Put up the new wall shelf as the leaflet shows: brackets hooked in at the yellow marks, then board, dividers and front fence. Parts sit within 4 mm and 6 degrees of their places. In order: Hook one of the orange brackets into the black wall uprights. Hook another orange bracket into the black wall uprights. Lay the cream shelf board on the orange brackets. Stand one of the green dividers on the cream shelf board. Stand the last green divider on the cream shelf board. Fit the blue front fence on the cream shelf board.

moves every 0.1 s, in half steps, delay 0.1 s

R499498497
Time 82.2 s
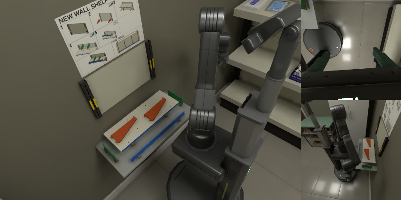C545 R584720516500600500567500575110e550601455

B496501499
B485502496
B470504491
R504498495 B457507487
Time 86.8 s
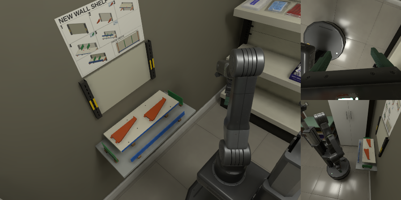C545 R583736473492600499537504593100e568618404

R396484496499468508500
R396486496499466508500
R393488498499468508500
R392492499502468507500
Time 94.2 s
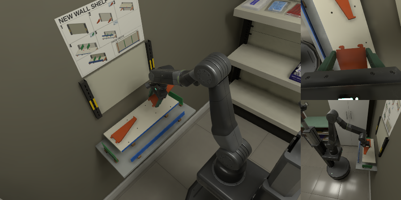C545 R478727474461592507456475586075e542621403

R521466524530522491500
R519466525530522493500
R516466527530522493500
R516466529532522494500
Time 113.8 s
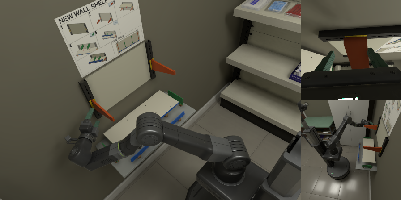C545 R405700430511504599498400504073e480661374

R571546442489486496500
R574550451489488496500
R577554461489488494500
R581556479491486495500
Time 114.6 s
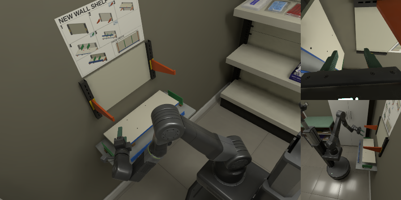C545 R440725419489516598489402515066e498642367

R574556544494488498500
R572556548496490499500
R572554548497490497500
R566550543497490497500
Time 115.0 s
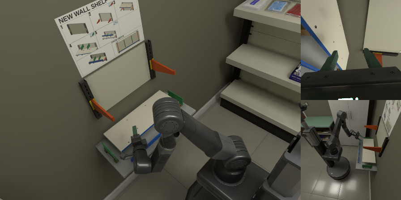C545 R453736427482519597487402517066e498641372

R557544538498492499500
R542532527498494499500
R526518515498496499500
R513506506
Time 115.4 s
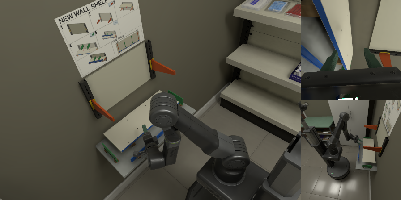C545 R464745435476521595484403517066e494644382

hold
R502500501
hold
hold
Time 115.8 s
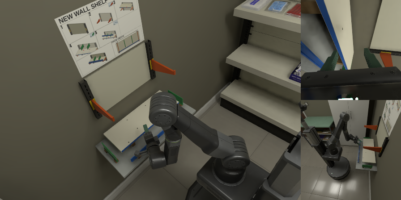C545 R465746435476521595484403517066e494644383

R502506507503500503500
R499516516507500504500
R494528530510500508500
R490534541511500510500
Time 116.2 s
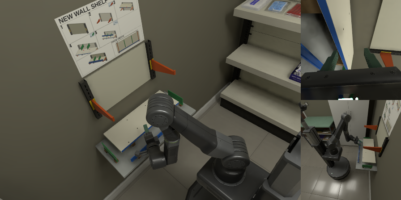C545 R464748437476517596486402514066e491647385

R490524549508500509500
R491512552
R490504554
R489504551
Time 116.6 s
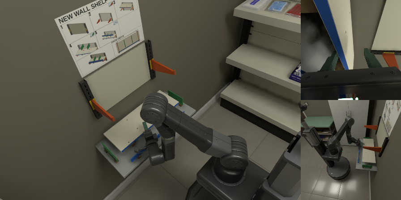C545 R462753448475511596491401509066e485656396

R493504540
R495502528
R497498514
hold
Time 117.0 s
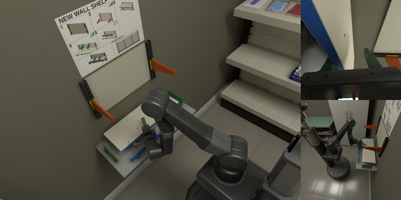C545 R460754456475511596491401510066e487657404

R503498499
hold
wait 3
R501500498
hold
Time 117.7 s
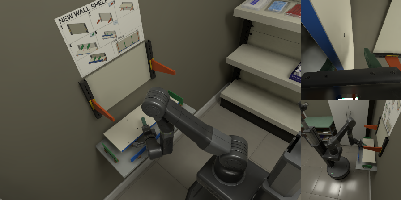C545 R459754456475511596491401510066e487657405

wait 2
R503498499500500500460
R503498499500500500460
R502498501500500500460
R502496501500500500460
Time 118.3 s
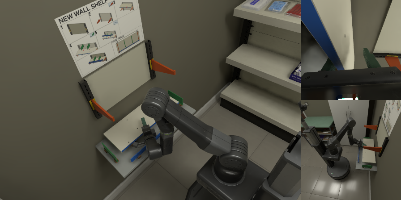C545 R459754456475512596491401510053e487658404

R502496501500500500469
hold
hold
hold
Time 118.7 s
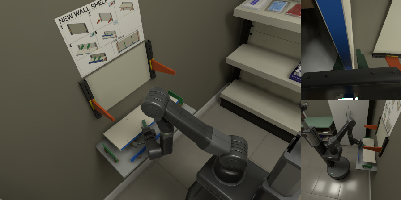C545 R459754456475511596491401509016e487658404

hold
hold
R505492497
R506482494
R513466486
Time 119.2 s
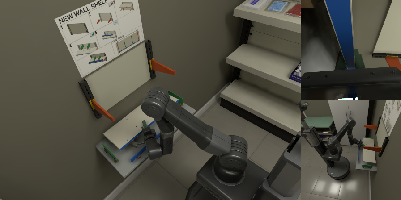C545 R460753455475513596490401511016e488656404

R518448479
R516446478
R512456483
R508470490
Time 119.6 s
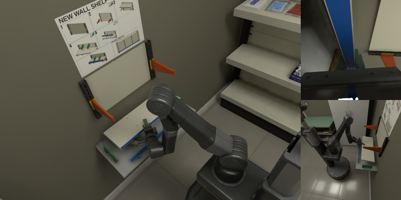C545 R463745451475514596490401512016e493648399

hold
hold
hold
R502494501508500503500
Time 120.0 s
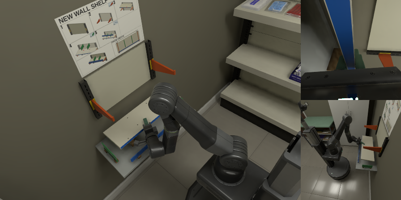C545 R463743451475514596490401512016e495646397

R503492499
R508488490
R516480478506500502500
R527470457
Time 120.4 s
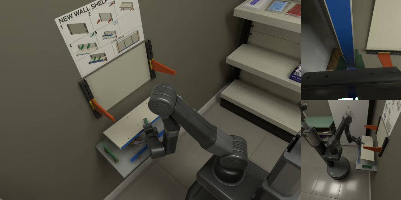C545 R464742449475513596491401511016e495646397

R536460438
R545450424
R548448419
R551446418
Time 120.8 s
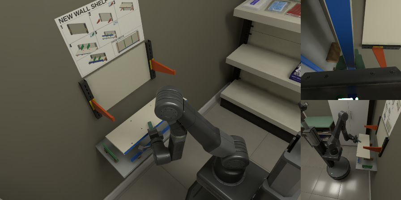C545 R472734435476513596491401511016e500639385

R551444418
R547434423
R545424431
R538412445
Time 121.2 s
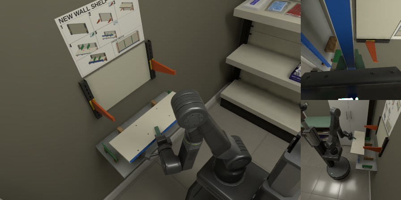C545 R482722418476513596490401511016e516629367

R531402460
R520392477
R511388491
R508386501
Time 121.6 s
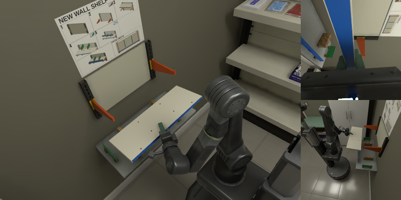C545 R488698410475512596490401510016e550616369

R505386504
R500388513
R490396524507500504500
R472428552508500507500
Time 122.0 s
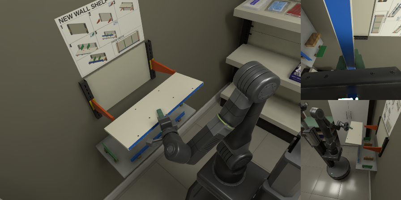C545 R488678412475512596490401510016e568615376

R453464575510500508500
R443492586510500508500
R443506588510500508500
R443514588510500508500
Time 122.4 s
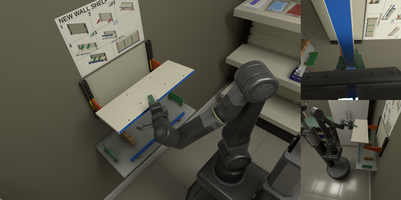C545 R478672428474507596495400506016e568615376

R443514588511500506500
R447514581509500505500
R455512571508502507500
R468506550
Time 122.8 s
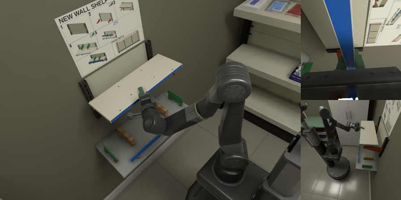C545 R466675447474502596498400501016e552616379

R481504532
R494500513506500502500
hold
hold
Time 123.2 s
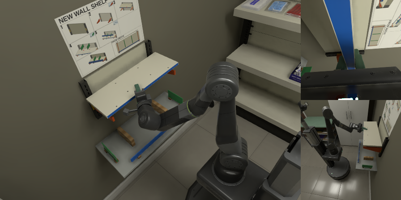C545 R462677453475501597499400500016e544618383

R503494499
hold
hold
hold
R503492499506500502500
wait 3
R501500504
R497508509507502504500
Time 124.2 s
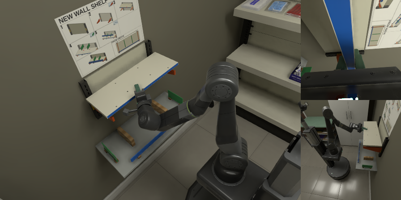C545 R461676453474500597500400500016e544618383

R494518513
R489522513508502503500
R495520509
R499514504
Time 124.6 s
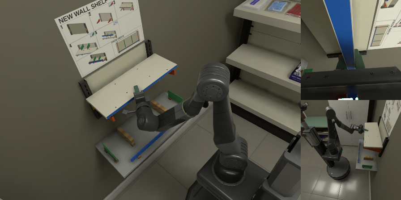C545 R459682456476498597501400498016e538619386

R502508501
R503506499
hold
hold
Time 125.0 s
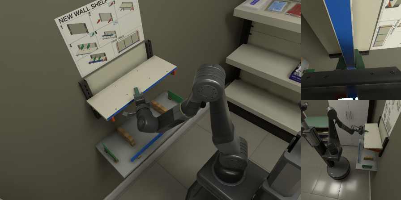C545 R459685456476498597501400499016e535620387

hold
R504498499500500500512
hold
hold
R502500501
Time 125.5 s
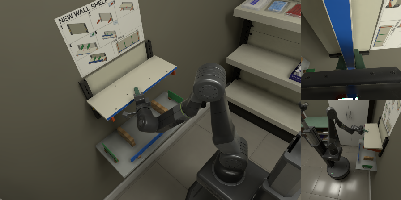C545 R459684456476499597501400499026e536620387

hold
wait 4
R502500501
hold
hold
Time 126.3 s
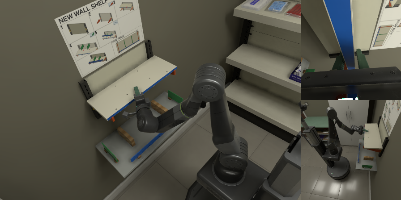C545 R459685456476498597501400499028e535620387

hold
R504500487
R508500471
R515500448
R519502431499500502500
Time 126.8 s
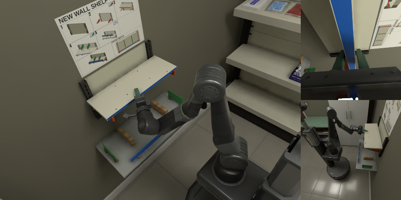C545 R461685450476499597501400499028e536620384

R514514420492502506500
R507528422482506511540
R500540439476508515540
R492546455471510518540
